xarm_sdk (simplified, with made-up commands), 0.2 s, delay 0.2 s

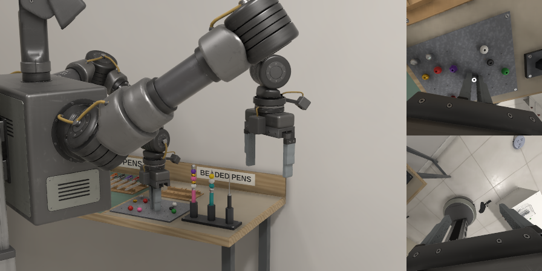R 428 -346 278, 0 0 -100, 0 -100 0, 110. L 490 230 18, 0 0 -100, -8 -100 0, 12. Camera -478 -1349 640, 58 79 -21, 81 -59 -1
right.set_servo_cartesian([427.5, -346.4, 277.8, 180.0, 0.1, 0.0])
right.set_gripper_position(850)
left.set_servo_cartesian([490.0, 230.1, 17.9, 179.9, 0.1, -4.8])
left.set_gripper_position(95)

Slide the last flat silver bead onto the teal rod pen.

right.set_servo_cartesian([427.6, -346.5, 277.8, 180.0, 0.1, -0.1])
left.set_servo_cartesian([491.1, 229.3, 41.3, 179.9, 0.1, -4.8])
left.set_gripper_position(74)
